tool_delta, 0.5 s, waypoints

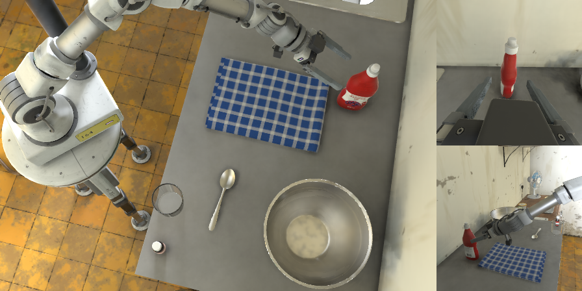R 323 1016 517, 81 50 -30, -34 0 -94, 80. Camera 1174, 0 96 30, 100 0 0

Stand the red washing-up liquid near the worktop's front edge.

R501498597500500500500
